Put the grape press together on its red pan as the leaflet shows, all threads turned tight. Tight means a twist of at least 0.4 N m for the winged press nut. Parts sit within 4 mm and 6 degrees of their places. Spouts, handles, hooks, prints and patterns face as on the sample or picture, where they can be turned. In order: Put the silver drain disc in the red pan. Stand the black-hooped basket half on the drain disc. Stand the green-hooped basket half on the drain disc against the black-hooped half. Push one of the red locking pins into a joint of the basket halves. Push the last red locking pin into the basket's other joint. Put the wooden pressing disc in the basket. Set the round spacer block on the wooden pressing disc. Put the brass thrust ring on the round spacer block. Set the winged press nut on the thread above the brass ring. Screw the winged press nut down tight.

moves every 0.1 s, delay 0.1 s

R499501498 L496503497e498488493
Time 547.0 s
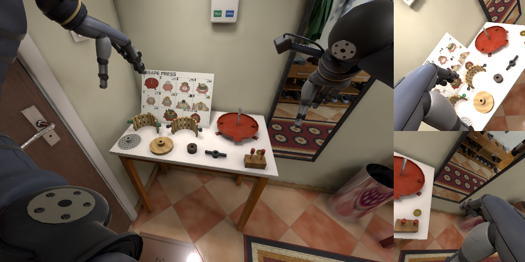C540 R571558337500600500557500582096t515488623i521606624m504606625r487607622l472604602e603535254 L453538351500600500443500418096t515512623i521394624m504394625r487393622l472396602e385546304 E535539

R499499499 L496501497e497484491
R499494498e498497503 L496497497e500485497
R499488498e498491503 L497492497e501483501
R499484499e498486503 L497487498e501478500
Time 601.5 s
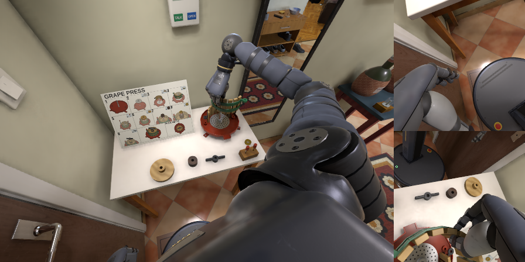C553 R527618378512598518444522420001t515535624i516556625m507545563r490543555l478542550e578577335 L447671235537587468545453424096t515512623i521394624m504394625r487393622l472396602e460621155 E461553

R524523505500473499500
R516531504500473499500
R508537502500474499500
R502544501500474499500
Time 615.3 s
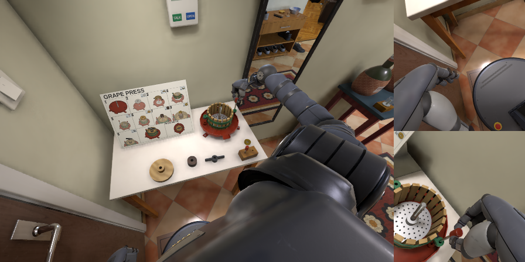C553 R550640405500600500443500582003t515533624i516558625m506545563r490542556l478542551e590593313 L447671235536587468545453424096t515512623i521394624m504394625r487393622l472396602e459621155 E461553

R496508500t503517494r500501500
R497510500
R498515501
R499523501
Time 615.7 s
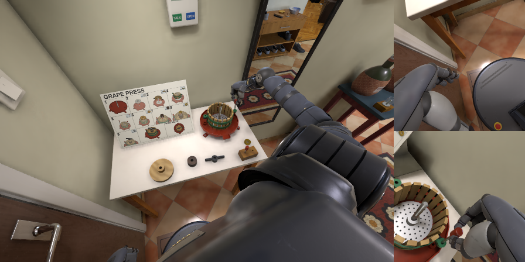C553 R550642406500600501443499582003t516534624i516558625m506545563r490543556l478542551e589594313 L447671235536587468545453424096t515512623i521394624m504394625r487393622l472396602e459621155 E461553

R500527501
R500531499
R499529500t501515495
R498514503t500509497
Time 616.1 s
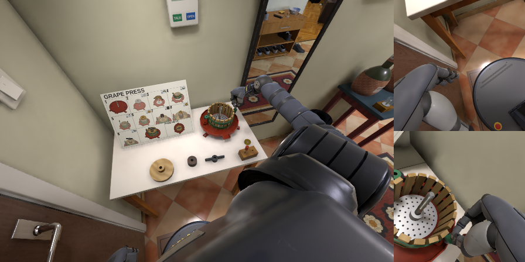C553 R550652406500600500443500582000t517541622i517551623m506545563r490543556l478542551e587598312 L447671235536587468545453424096t515512623i521394624m504394625r487393622l472396602e459621155 E461553

R499508500t500507498i502492497
R499505499t498498503i499502503m500498511r500497510l501497509
R498505500
R498506501t499501501i500499500
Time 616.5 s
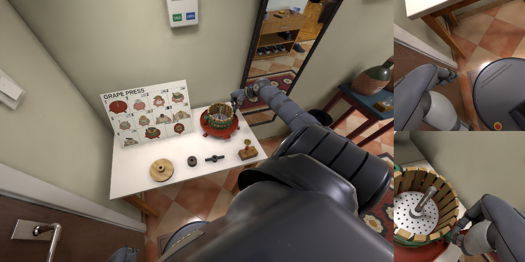C553 R551655406500600500443500582000t516539624i517553626m506543569r490541562l479539556e585600312 L447671235536587468545453424096t515512623i521394624m504394625r487393622l472396602e459621156 E461553

Ri501497499
Rt500507497i501491497m500501501r500500499l500501500
Rt501513495i502486495m500500497r500500497l501500498
Rt501514495i502485494l501500497
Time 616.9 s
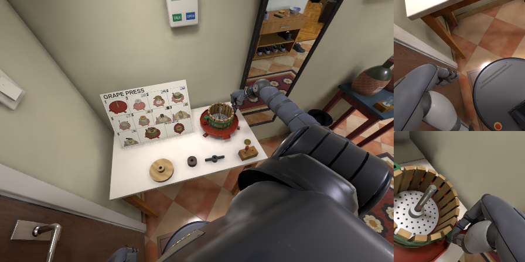C553 R551656406500600500443500582000t515540624i517551625m506543573r490540565l479539559e585600312 L447671235536587468545453424096t515512623i521394624m504394625r487393622l472396602e459621155 E461553

Rt501511496i502488495r500500498l501500498
Rt501504498i501496498m501500500
Rt500492500i499511501m500500502r500500502l500500501
Rt500484501i498521501m500500504l500500502
